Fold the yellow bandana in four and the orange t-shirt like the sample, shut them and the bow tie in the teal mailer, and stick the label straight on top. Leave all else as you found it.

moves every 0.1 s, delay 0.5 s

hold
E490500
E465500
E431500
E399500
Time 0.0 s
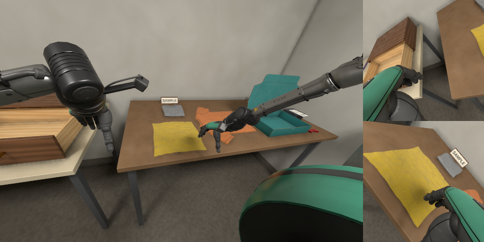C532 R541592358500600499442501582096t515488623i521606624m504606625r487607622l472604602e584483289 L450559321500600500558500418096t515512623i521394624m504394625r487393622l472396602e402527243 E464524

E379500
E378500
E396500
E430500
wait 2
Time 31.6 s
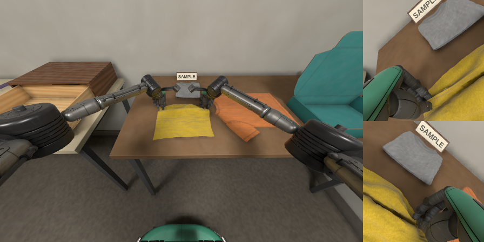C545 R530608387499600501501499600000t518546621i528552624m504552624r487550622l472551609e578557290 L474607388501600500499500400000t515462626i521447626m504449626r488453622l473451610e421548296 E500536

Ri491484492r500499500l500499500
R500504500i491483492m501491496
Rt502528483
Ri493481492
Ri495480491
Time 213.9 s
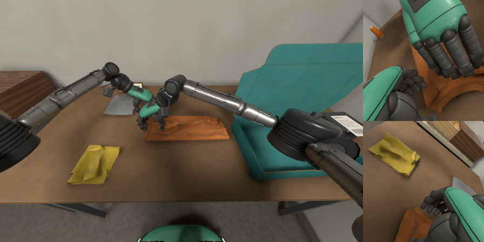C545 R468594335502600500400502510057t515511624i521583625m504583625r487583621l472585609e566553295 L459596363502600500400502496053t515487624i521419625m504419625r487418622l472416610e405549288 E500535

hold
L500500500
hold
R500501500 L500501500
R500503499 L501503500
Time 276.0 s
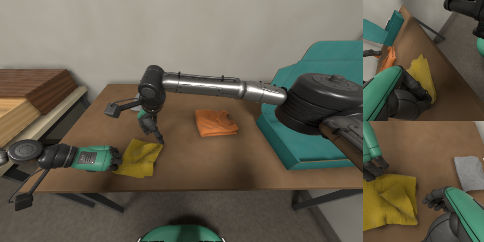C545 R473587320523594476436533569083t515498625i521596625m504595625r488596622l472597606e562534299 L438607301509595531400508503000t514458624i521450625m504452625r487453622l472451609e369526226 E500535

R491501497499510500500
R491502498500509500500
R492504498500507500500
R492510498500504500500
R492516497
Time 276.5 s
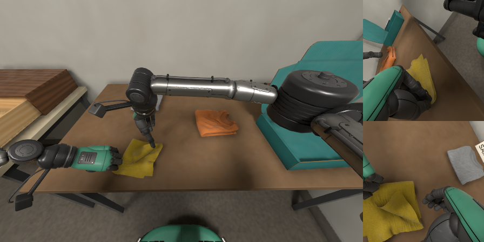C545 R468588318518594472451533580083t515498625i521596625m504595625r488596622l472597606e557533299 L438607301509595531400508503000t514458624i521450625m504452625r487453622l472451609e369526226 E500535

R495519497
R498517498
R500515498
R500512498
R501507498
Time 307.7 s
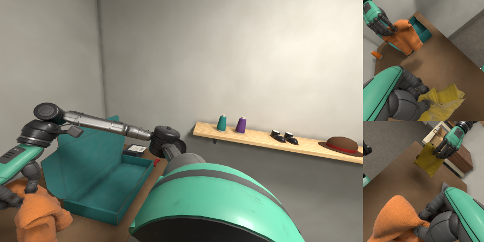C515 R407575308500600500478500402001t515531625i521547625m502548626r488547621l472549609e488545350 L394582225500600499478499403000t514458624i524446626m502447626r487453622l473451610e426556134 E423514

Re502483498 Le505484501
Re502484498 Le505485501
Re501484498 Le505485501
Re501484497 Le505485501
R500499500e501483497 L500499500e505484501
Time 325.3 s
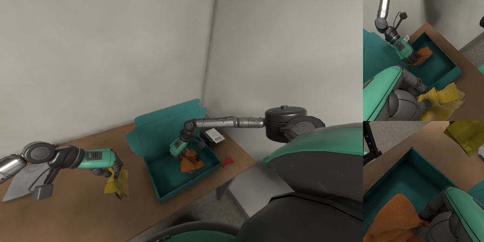C541 R498647342515598509415518450001t515531625i521547625m502548626r488547621l472549609e576560318 L436611304500600500409500458000t514458624i524446626m502447626r487453622l473451610e378557221 E474541

R492509495
R492510495501501499500
R492510495501500499500
R492510495501500498500
R493509496
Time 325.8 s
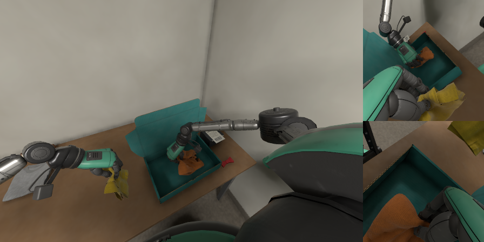C541 R494651340518598510416520450001t515531625i521547625m502548626r488547621l472549609e573562319 L436611304500600500409500458000t514458624i524446626m502447626r487453622l473451610e378557221 E474541

R493509497501500499500e490502502
R493509497501500499500
R494508497
R495507496501500499500
R496506497
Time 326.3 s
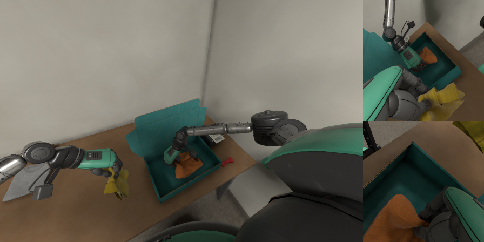C541 R490657337520597512416523451001t515531625i521547625m502548626r488547621l472549609e568565319 L436611304500600500409500458000t514458624i524446626m502447626r487453622l473451610e378557221 E474541

R497505498
hold
hold
hold
hold
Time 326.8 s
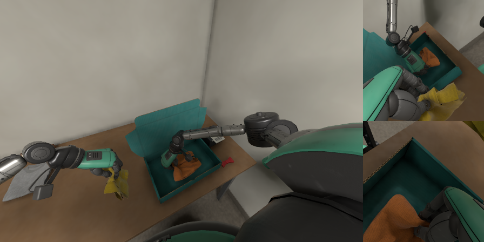C541 R487661336522597513417526451001t515531625i521547625m502548626r488547621l472549609e563567320 L436611304500600500409500458000t514458624i524446626m502447626r487453622l473451610e378557221 E474541

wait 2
R499501500t503530488i498487494m503493495r499502501l499502501
R498502500t501513495i500504500m501506499r498514502l498511502
R498503499t500492499i500521502m501523500r499524502l499523501
R498503499t499484500i499528500m501525501r500523500l500524500
Rt499478501i499527499m501520499
Rt500487501i499515499m501512499r501509498l501508499
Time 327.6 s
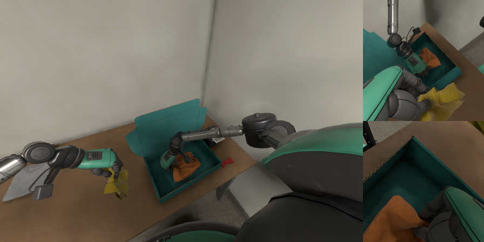C541 R486662335522597513417526451001t515531625i521547625m502548626r488547621l472549609e562567320 L436611304500600500409500458000t514458624i524446626m502447626r487453622l473451610e378557221 E474541

Rt500496500i500505500m500505499r501506499l501506499
Ri500499500l501504499
hold
hold
hold
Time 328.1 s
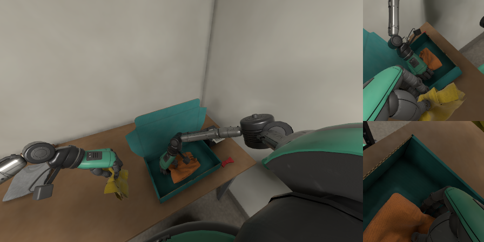C541 R486664335522597513417526451044t515517624i521577625m504575626r487573623l471575610e561568319 L436611304500600500409500458000t514458624i524446626m502447626r487453622l473451610e378557221 E474541

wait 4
R500495500
R499490499499500501500
R499485500
R499483499499500501500
R499481500499501502500
R500479500498501502500
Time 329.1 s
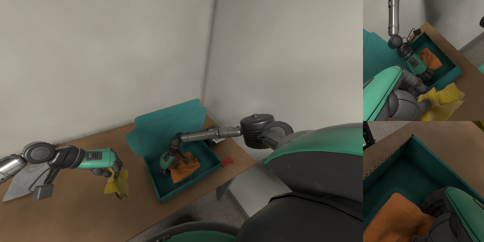C541 R486664335522597513417526451047t515515624i521578625m504578625r488578622l472580609e561568319 L436611304500600500409500458000t514458624i524446626m502447626r487453622l473451610e378557221 E474541

R503477501498502502500
R505475501499504503500
R508473502499505503500
R511473503498505503500e521485499
R514474503498505503500e521485498
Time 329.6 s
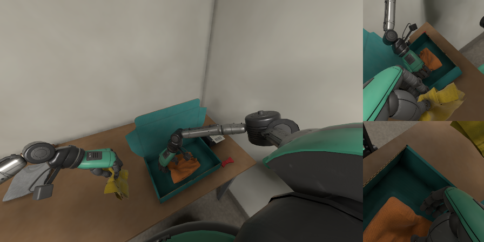C541 R485656335520597512416523451047t515515624i521578625m504578625r488578622l472580609e564565320 L436611304500600500409500458000t514458624i524446626m502447626r487453622l473451610e378557221 E474541

R515476504498505503500e522485496
R515480504498507503500e521489494
R514483504499509503500
R515486504499510502500
R515486504499511501500
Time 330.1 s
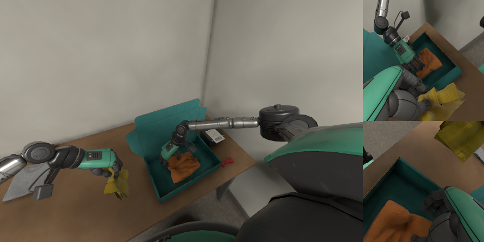C541 R489643336516598508412518457047t515515624i521578625m504578625r488578622l472580609e573560320 L436611304500600500409500458000t514458624i524446626m502447626r487453622l473451610e378557221 E474541

R515487504500511501500
R515488504500511502500
R516489505500510502500
R516491505499510501500
R516492504499510501500
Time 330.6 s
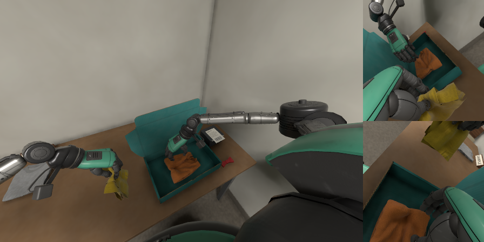C541 R496633337512599504406513470047t515515624i521578625m504578625r488578622l472580609e584554317 L436610304500600500409500458000t514458624i524446626m502447626r487453622l473451610e378557221 E474541

R515494504500510501500
R514495504500509501500
R514496504500508501500
R513497504500507501500
R512498503500507501500
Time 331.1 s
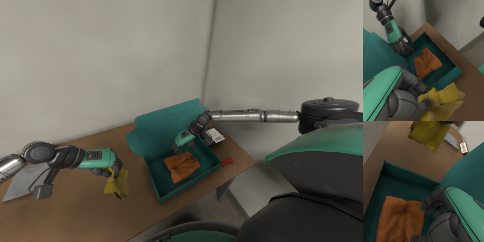C541 R504628340510599501401510488047t515515624i521578625m504578625r488578622l472580609e593549311 L436610304500600500409500458000t514458624i524446626m502447626r487453622l473451610e378557221 E474541

R510498503500506501500
R508499503500505501500
hold
R502500500
hold
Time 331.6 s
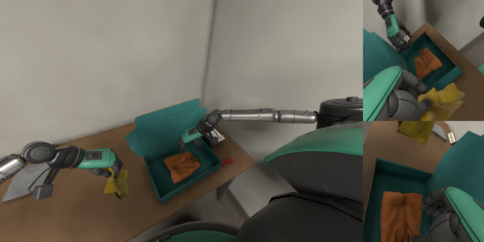C541 R511626341508600500400508503047t515515624i521578625m504578625r488578622l472580609e599546306 L436610304500600500409500458000t514458624i524446626m502447626r487453622l473451610e378557221 E474541

hold
R499500501500502500500t500498500i500503500m500503500r500503500l500503500
R499500501500504500500t500495500i500506500m500505500r500506500l501504500
R500500501500507500500m500505500l501504500
R500501502500508501500l500504500
R500502502500509501500
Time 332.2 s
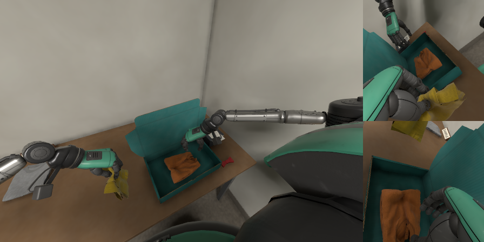C541 R514625342507600500401507508047t515515624i521578625m504578625r488578622l472580609e602544304 L436610304500600500409500458000t514458624i524446626m502447626r487453622l473451610e378557221 E474541

R500502503500510501500
R500503503501511500500
R500504503501512500500
R499506502500512501500
R499507503500512501500
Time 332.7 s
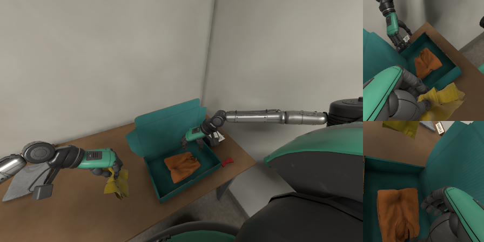C541 R513626343506600499402506518057t515511624i521583625m504583625r487584622l473586609e602544304 L436610304500600500409500458000t514458624i524446626m502447626r487453622l473451610e378557221 E474541

R499508503501513501500
R499509503501514501500
R499510503501514501500
R499511503500514501500
R499512503501514501500
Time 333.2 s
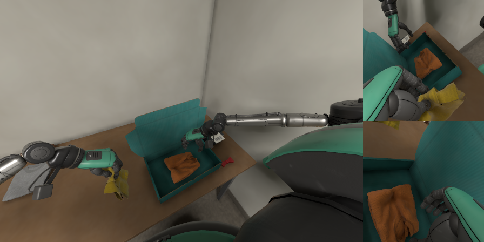C541 R513628344505600498407505537058t515511624i521583625m504583625r487584622l472586609e602544303 L436610304500600500409500458000t514458624i524446626m502447626r487453622l473451610e378557221 E474541

R499513503501514501500
R500514503501513501500
R499514503500513501500
R499513503500513501500
R499514502501512500500e493509504
